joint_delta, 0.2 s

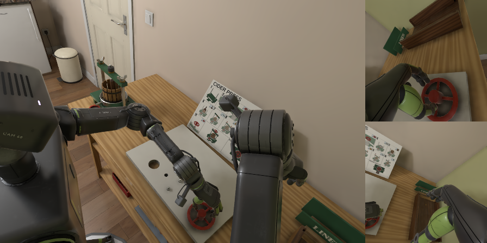R joints 126 45 -81 91 -91 98 -134, 487 -221 463, 0 0 -100, 100 0 0, 96, tips 15 -12 123, 21 106 124, 4 106 125, -13 107 122, -28 104 102. L joints 75 12 -86 91 51 -62 42, 490 -101 81, 1 1 -100, -74 67 0, 46, tips 15 -16 125, 24 -77 125, 7 -77 126, -10 -40 66, -21 -39 59. Torso joints 398. Base. Camera 172 -366 856, 39 63 -67, 90 -42 12

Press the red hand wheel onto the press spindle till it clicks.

R500501500500500500500500 L500500500498502500498501t500500500m500500500r500500500l500500499 B500500500
